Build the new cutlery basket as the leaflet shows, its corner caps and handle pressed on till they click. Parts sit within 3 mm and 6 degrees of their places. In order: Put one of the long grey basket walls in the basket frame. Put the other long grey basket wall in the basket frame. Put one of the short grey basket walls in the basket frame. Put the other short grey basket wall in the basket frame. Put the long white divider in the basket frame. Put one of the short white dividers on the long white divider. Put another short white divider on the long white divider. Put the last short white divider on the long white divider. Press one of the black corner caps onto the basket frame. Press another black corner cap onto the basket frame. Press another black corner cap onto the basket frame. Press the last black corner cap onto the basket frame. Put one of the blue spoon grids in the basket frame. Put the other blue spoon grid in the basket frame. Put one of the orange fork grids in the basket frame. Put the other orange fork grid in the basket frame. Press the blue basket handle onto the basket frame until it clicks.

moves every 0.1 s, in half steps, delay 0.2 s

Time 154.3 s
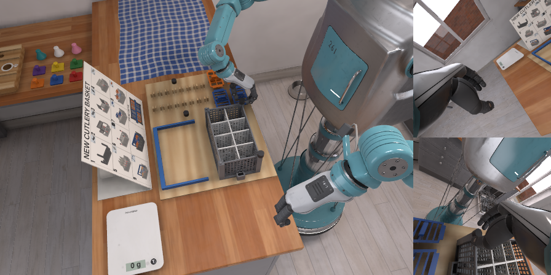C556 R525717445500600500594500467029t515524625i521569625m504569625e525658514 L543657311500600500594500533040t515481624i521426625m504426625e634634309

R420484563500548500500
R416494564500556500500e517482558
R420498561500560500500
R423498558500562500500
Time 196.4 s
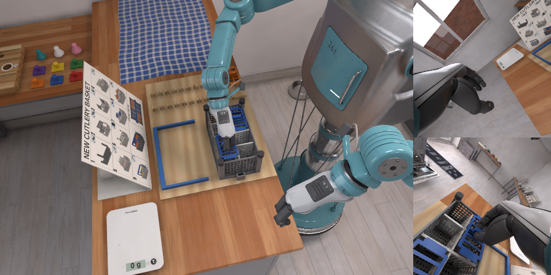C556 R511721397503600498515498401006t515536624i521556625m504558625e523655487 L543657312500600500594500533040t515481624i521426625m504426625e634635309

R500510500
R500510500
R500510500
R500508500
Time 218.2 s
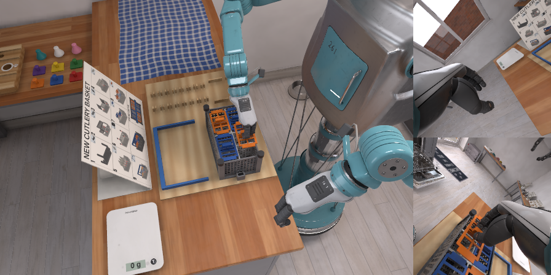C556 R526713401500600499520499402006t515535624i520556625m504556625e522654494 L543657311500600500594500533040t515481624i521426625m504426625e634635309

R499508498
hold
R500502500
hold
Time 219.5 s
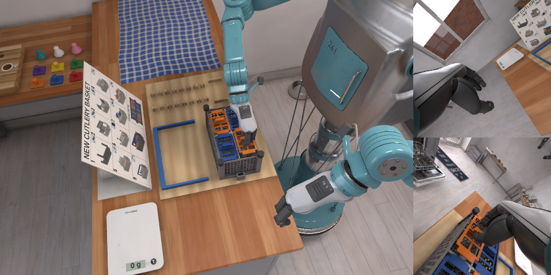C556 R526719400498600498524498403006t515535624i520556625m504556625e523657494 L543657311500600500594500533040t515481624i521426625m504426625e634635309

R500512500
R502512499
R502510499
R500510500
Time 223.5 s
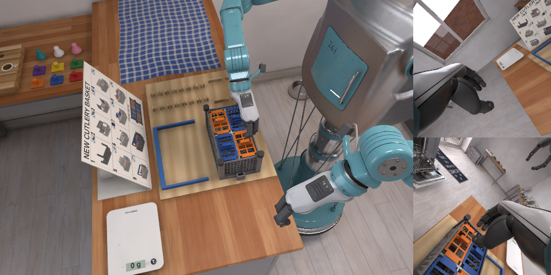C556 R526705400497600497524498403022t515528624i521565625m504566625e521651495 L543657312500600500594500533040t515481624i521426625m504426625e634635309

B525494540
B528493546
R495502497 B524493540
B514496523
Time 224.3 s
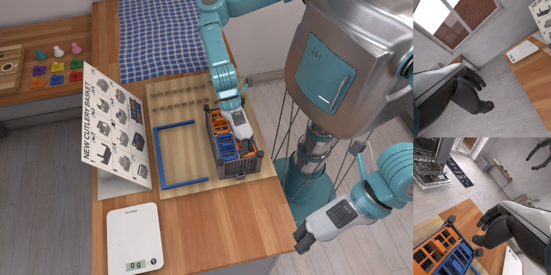C556 R521705385498600497538498407022t515528624i521565625m504566625e502651478 L551657300500600500589500546040t515481624i521426625m504426625e640635311

hold
hold
hold
R483498507500506500500
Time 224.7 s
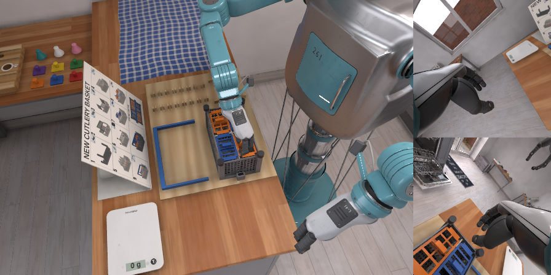C556 R521705385498600497538498407022t515528624i521565625m504566625e502651478 L550657300500600500589500546040t515481624i521426625m504426625e640635311

R461498515500512500500
R433498528498522499500
R412500536498534499500
R401500541498546499500
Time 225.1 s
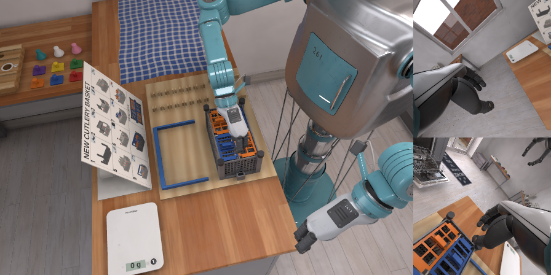C556 R513705388498600496529497404022t515528624i521565625m504566625e502651483 L550657300500600500589500546040t515481624i521426625m504426625e640635311

R398500544496554499500
R398500544496558499500
R400502541496562499500e500492542
R403502538494562502500
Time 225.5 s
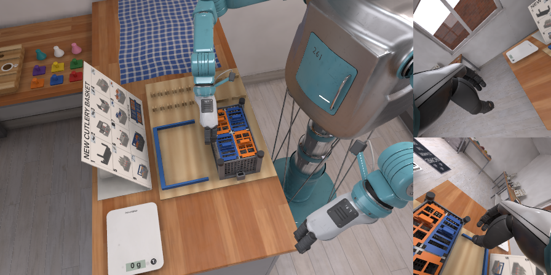C556 R492705397497600495492495400022t515528624i521565625m504566625e501651494 L550657300500600500589500546040t515481624i521426625m504426625e640635311

R407504537494562502500
R409512539496564501500
R411522538496564501500
R412534536497564503500
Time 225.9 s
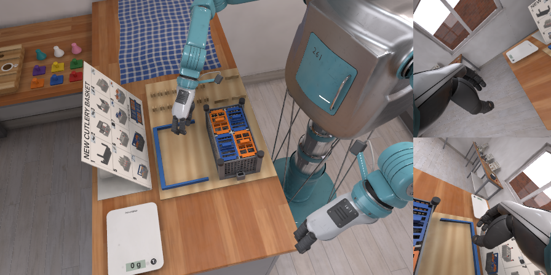C556 R472706405495600493449491415022t515528624i521565625m504566625e501651499 L550657300500600500589500546040t515481624i521426625m504426625e640635311

R416548535497564503500
R425566530495560506500
R436582525497556505500
R455590517499550504500e518546453
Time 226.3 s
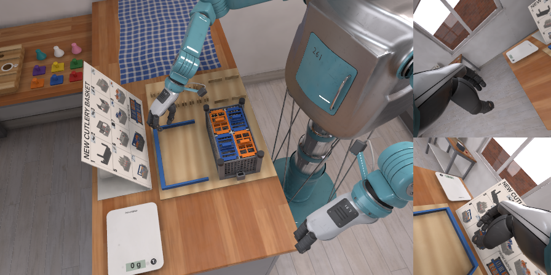C556 R454715412490599493416488446022t515528624i521565625m504566625e503658497 L550657300500600500589500546040t515481624i521426625m504426625e640635311

R474588510499540504500e519542451
R487576504499528502500
R496560501499518502500
R500542500501510502500
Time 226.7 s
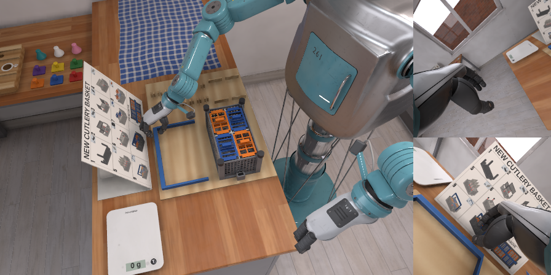C556 R446733415486599496405486474022t515528624i521565625m504566625e507667487 L550657300500600500589500546040t515481624i521426625m504426625e640634311

R500528500501506502500
R499516498
R499510498
hold
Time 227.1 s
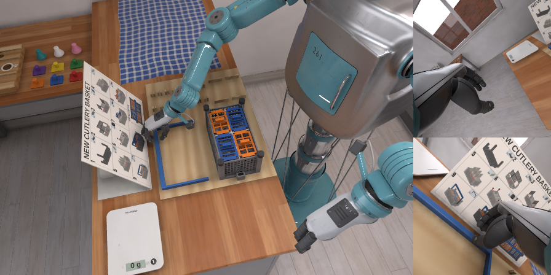C556 R446739415485599497403485479022t515528624i521565625m504566625e509671483 L550657300500600500589500546040t515481624i521426625m504426625e640634311

R500502500
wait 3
R500502500
R500506500
R500512500
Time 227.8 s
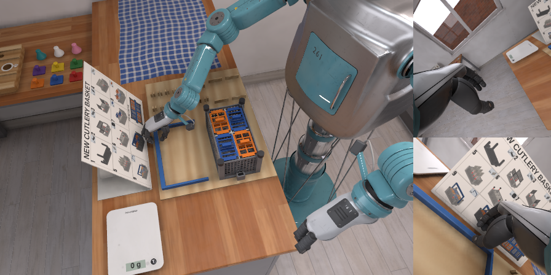C556 R446740415485599497404485479022t515528624i521565625m504566625e509671483 L550657300500600500589500546040t515481624i521426625m504426625e640634311

R500512500
R499512502
R499512502
R498512501
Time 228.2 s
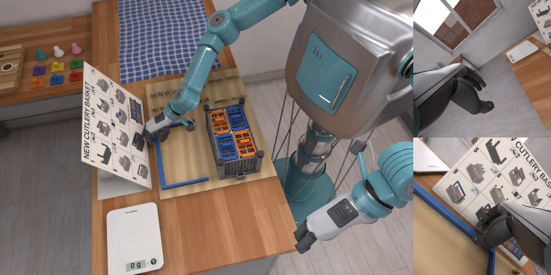C556 R446742415485599497403485479022t515528624i521565625m504566625e510672482 L550657300500600500589500546040t515481624i521426625m504426625e640634311

R498512499
R499512498
R500512500
R498510501
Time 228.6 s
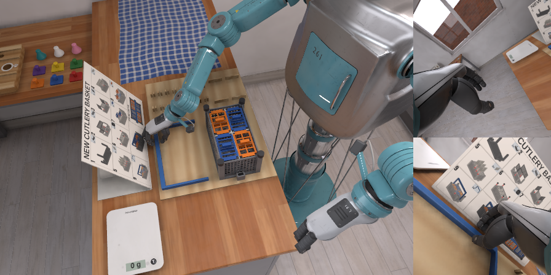C556 R445745415485599497403485479022t515528624i521565625m504566625e511673480 L550657300500600500589500546040t515481624i521426625m504426625e640634311

R498510501
R498510501
R499510498
R499506498
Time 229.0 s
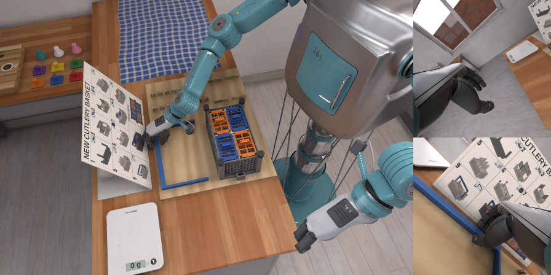C556 R445747415485599497403485479022t515528624i521565625m504566625e512674479 L550657300500600500589500546040t515481624i521426625m504426625e640634311

R500506500
R500500500
hold
hold
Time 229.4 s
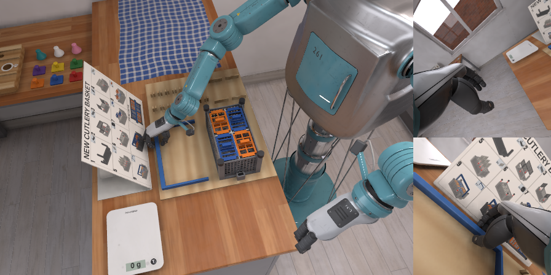C556 R445748415485599497404485479022t515528624i521565625m504566625e512675479 L550657300500600500589500546040t515481624i521426625m504426625e640634311

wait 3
Rt500503500i500498500m500496500
Rt500504500i500496500m500495500
Rm500495500
Rt500504500i500496500m500495500
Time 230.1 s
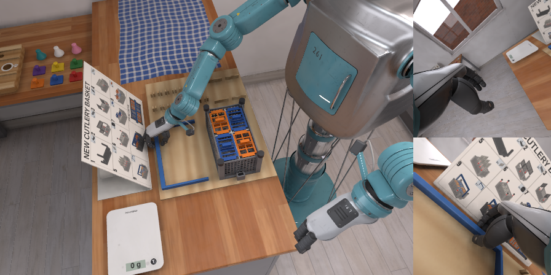C556 R445748415485599497404485479018t515530624i521563625m504563625e512675479 L550657300500600500589500546040t515481624i521426625m504426625e640634311

Ri500496500m500499500
Rt500501500i499500500
Rt501509497i499495498m500496498
Rt502518494i499490496m501493497
Rt503522492i499486495m501491496
hold
Rt502521492m500491496
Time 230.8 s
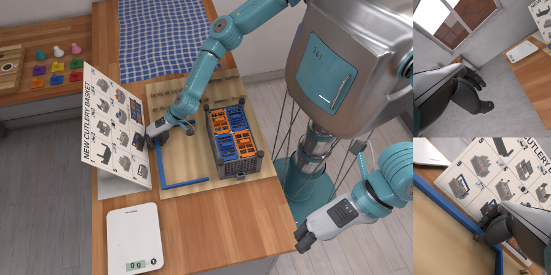C556 R445748415485599497404485479011t515534624i520560625m504560625e512675479 L550657300500600500589500546040t515481624i521426625m504426625e640634311

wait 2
R501480502i500486495 L492500517t500496500i500503500m500504500
R501456502 L482498538t501491499i500505499m500503499
R501426502498500509500 L469498567t500498500i500501500m500502500
R504406501497498518500 L461498588t500494499i500504500m500502500
R509392502494494529500e482472561 L458500600t501484496i500510498m500506499
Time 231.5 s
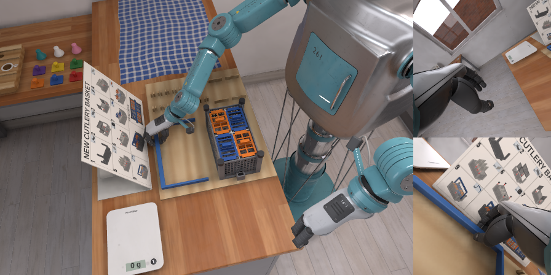C556 R445742415484599497404484479010t515534624i521559625m504559625e509672484 L548656305500600500589500546032t515476624i521430625m504429625e636635310

R515388502490492536500e487474562 L457500602t500498500i500501500m500501500
R523392502487492543500e494484558 L455500603t500506502i500497501
R528394502487490548500e498492552 L453500603
R536396502485490550500e503498547 L455502603t500506501
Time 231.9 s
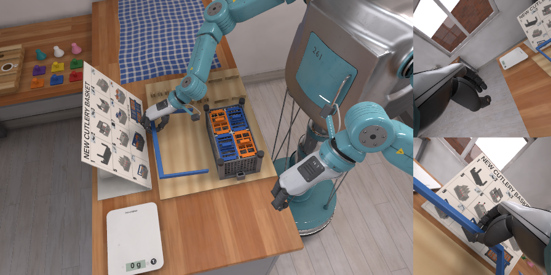C556 R447719415463592490411461476010t515534624i521559625m504559625e507667496 L539656326500600500589500547021t516468623i521434624m504432625e622634311

R544400502484490553500e508502541 L455500603i500499500
R557406502482488553500e510506535 L455500603
R565414502480488554500e512512528 L455500603
R577426501478488554500e514520519 L455500603
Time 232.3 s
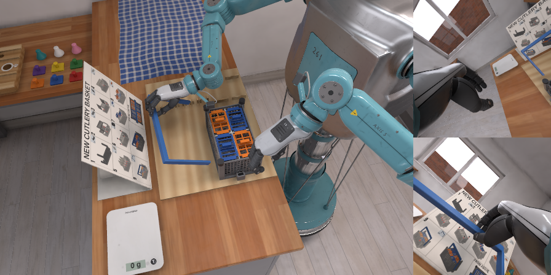C556 R454696415433571477433429477010t515534624i521559625m504559625e508667506 L529656348500600500589500547032t515477625i521430625m504430625e602632317

R589442499478490552500e515526508 L455502603
R602458500479490550500e516532497 L455502603500500500500
R608474498480490547500e518536489 L455502603
R605490497483492540500e520540482 L455504603e430472574
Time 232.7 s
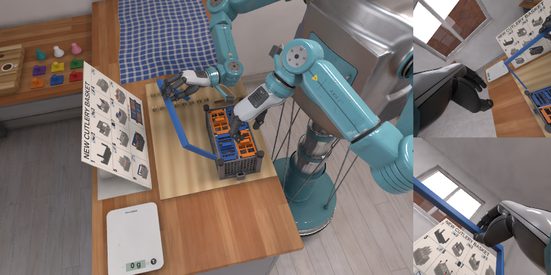C556 R470680415415536462466407486010t515534624i521559625m504559625e511672508 L519657370500600500589500547032t515477625i521430625m504430625e583630328

R597500497484494532500e521540477 L454508601e441460575
R580504498488494522500e519532480 L458510593e453456574
R562506497492496517500e514524483 L464516583e460472570
R543506496496498509500 L475526557
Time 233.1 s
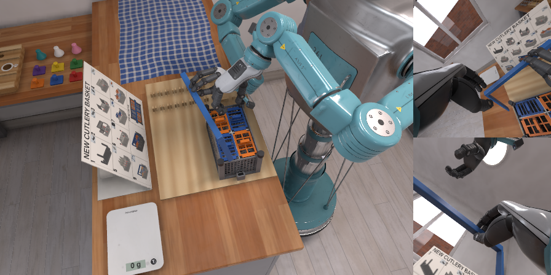C556 R491676415411508455493400497010t515534624i521559625m504559625e515679505 L509658391501600500588500547032t515477625i521430625m504430625e570623345

R528504496497500505500 L486534531
R516502497499500504500 L495532510
R510502499 L499524502
Ri499488495m500492497 L500516500
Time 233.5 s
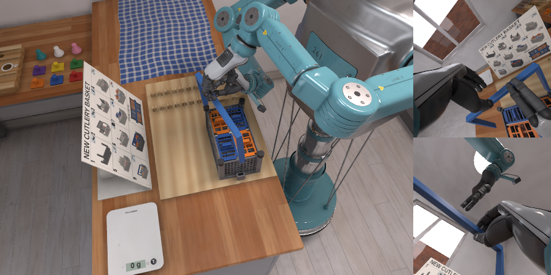C556 R500676415412501453499400500010t515534624i521559625m504559625e516682503 L504664402500600500588500547032t515477625i521430625m504430625e566624352

R502500499 L500510500
hold
hold
hold
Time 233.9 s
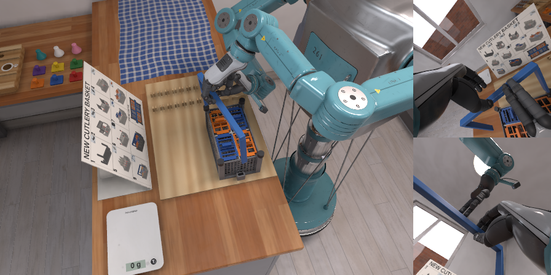C556 R501676415412500453500400500011t514534624i521559625m503560625e517682503 L504667402500600500588500547032t515477625i521430625m504430625e566625351

hold
L498504499507500490500
L495510497515502481500
L496524499513502486500
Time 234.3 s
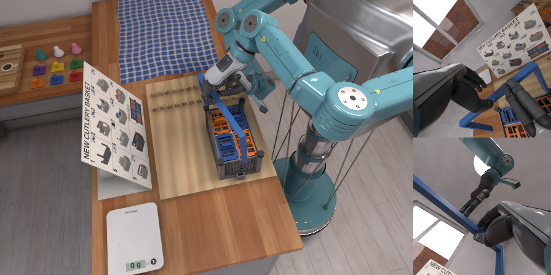C556 R501676415411500453500400500011t514534624i521559625m503560625e517682503 L504667402503600502588497547032t515477625i521430625m504430625e565626351

L500536500
L503534503
L503526503
L502516501
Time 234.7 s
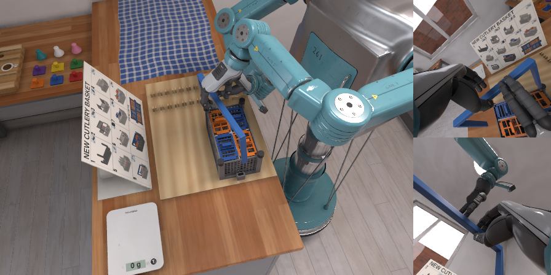C556 R501676415412500453500400500011t514534624i521559625m503560625e517682503 L504673402509599507588489545032t515477625i521430625m504430625e565630350

L500510500
hold
L500502500
Lt500496500i500503500m500502500
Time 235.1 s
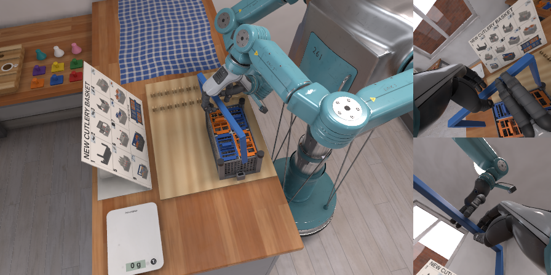C556 R501676415412500453500400500011t514534624i521559625m503560625e517682503 L504675402509599507588489545032t515477625i521430625m504430625e565632350

Lt500494500i500505500m500505500
Li500505500
Lt500495500i500505500m500505500
Lt500496500i500505500m500505500
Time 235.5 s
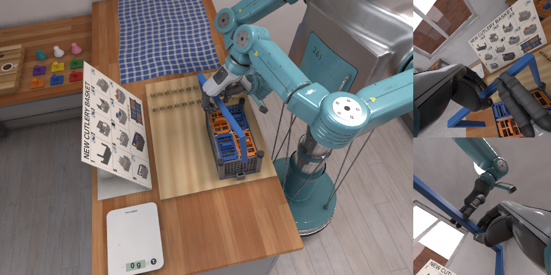C556 R501676415412500453500400500011t514534624i521559625m503560625e517682503 L504676402509599507588489545023t515472625i521434625m504434625e565632350

Lt500496500i500505500m500505500
Lt500495500i500505500m500505500
Lt500499500i500501500m500501500
Lt500492497i500505498m500501499
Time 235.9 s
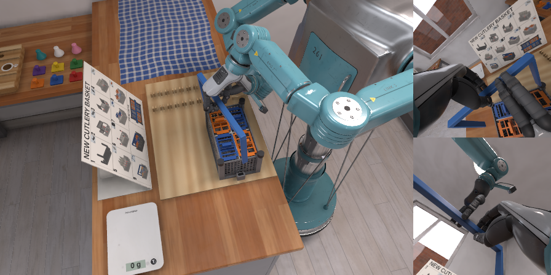C556 R501676415412500453500400500011t514534624i521559625m503560625e517682503 L504676402509599507588489545015t516469625i521439626m504439626e565632350

Lt501485495i499509497m500503498
Lt501481493i499512495m500506497
hold
Li500512496m500507498
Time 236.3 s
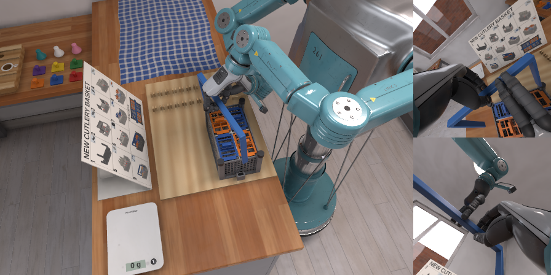C556 R501676415412500453500400500011t514534624i521559625m503560625e517682503 L504676402509599507588489545013t515467624i521439625m504439625e565632350

hold
hold
Rt501511497i500494498m501496499
Rt501500500i500499500m500499500
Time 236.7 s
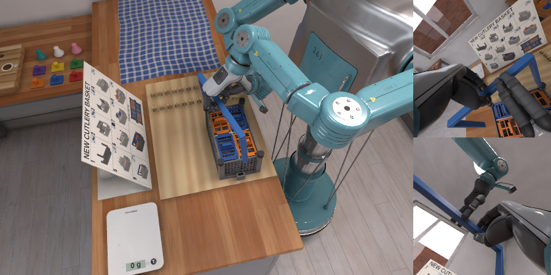C556 R501676415411500453500400500011t514534624i521559625m503560625e517682502 L504676402509599507588489545013t515467624i522440625m504439625e565632350

Rt500499500i500501500m500501500
Rt500499500i500502500m500502500
Rt500499500i500502500
Rt500498500i500503500m500503500
Rt500491500i500508500m500509500
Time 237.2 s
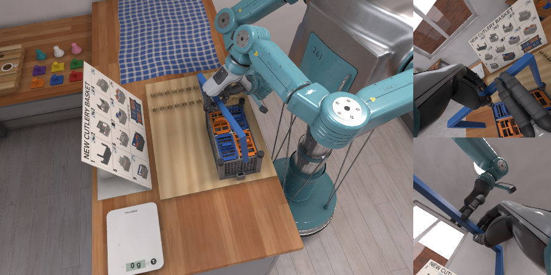C556 R501676415412500453500400500015t514531624i521561625m504562626e517682503 L504676402509599507588489545013t515467624i522440625m504439625e565632350

Rt501492500
hold
Ri500502500
hold
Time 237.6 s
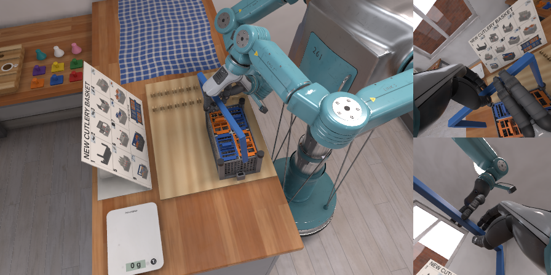C556 R501676415411500453500400500030t515524624i521569625m504570626e517682503 L504676402509599507588489545013t515467624i522440625m504439626e565632350

Ri500501500
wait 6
R508500506
R523500514
R526500532
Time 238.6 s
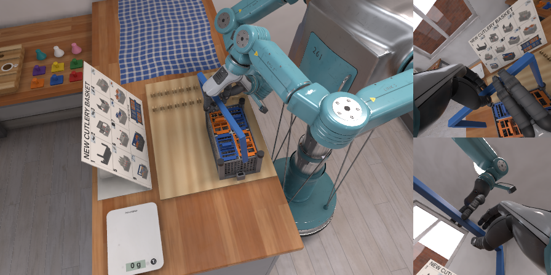C556 R501676415412500453500400500033t515523624i521570625m504571626e517682503 L504676402509599507588489545013t515467624i522440625m504439626e565632350

R514500556
R493500577e500472571
R470500590e497456584
R452500595498500501500e503446589 L504494505t502483494m501507496
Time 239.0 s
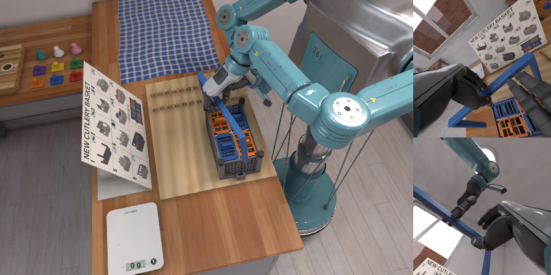C556 R504676426412501453500400499033t515523624i521570625m504571626e518680512 L504676402509599507588489545013t515467624i522440625m504439626e565632350

R449500596e509444589 L512484511
R450500595e516442583 L528486525499508502500e499484502
R450500595e520442577 L546504543495520506500
R450500594e524442570 L546534545493528510500
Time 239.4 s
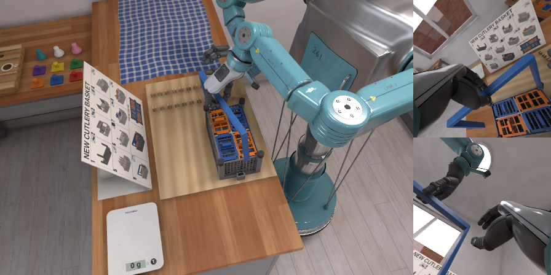C556 R494676446412500453500400500033t515523624i521570625m504571626e519668531 L507674405508599507589490544013t516467624i522440625m505439625e565630351

R450500594e528446561 L534570532491532513500
R451500589 L520584517495528510500
R457500581 L511584509497518505500
R464500569 L505570503499508502500
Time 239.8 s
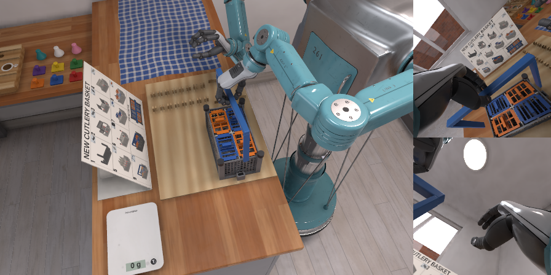C556 R483676466412500453500400500033t515523624i521570625m504571626e525657545 L514686412501600500597499524013t516467624i522440625m505439625e566636349

R472500554 L502552501
R479502537 L500536500
R486500525 L500524500
R492500517500500500500 L500516500
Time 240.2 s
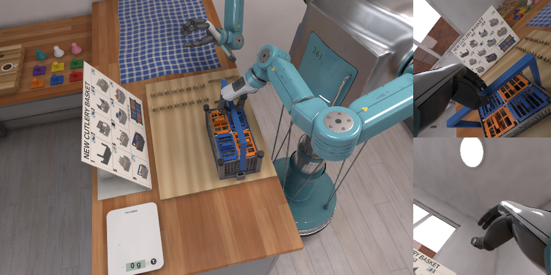C556 R477676478412500453500400500033t515523624i521570625m504571626e529651550 L515697412500600500598500521013t516467624i522440625m505439625e566643349

R495500510 L500510500
R497500505 L500506500
R499500502
hold
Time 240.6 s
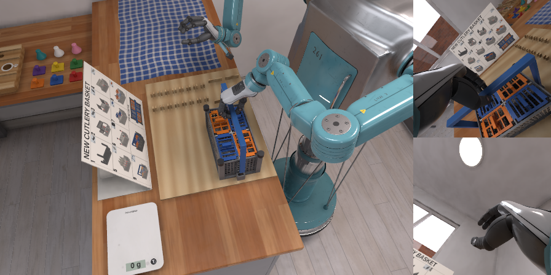C556 R475676480412500453500400500033t515523624i521570625m504571626e530650551 L515700412500600500598500521013t516467624i522440625m505439625e566644349

hold
L499506498502500501500
L501512498503500503500
L501512498503500503500
L500508500
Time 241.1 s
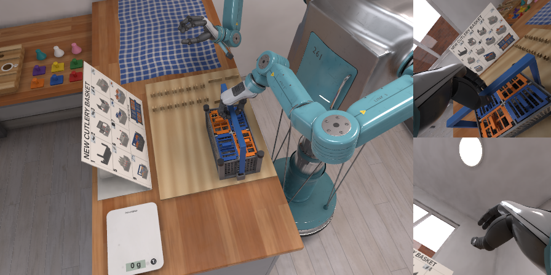C556 R475676480412500453500400500033t515523624i521570625m504571626e530650551 L515702412499600501598501521013t516467624i522440625m505439625e567646348

L500504500501500502500
hold
hold
hold
